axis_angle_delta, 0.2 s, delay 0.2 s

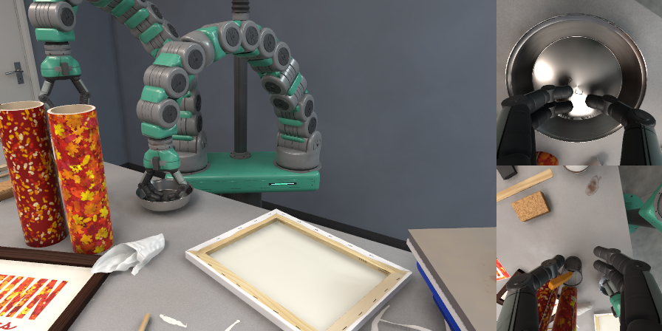R 369 -490 230, 0 0 -100, -58 82 0, 43, tips 0 -30 146, 12 29 147, -12 29 147. L 490 -232 18, 0 0 -100, 27 96 0, 16, tips 0 17 129, 12 -16 131, -12 -16 131. Camera 1424 -84 477, -93 7 -36, 8 100 1

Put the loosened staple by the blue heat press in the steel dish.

right position: 0.0 0.0 0.0; thumb: 0.0 -0.1 0.0; index: 0.0 0.0 0.0; middle: 0.0 0.0 0.0
left position: -0.3 0.7 5.0; rotation: -0.72 -0.70 -0.01 1.0; gripper: 6.1; thumb: 0.0 2.3 1.1; index: 0.0 -2.7 1.4; middle: 0.0 -2.7 1.4
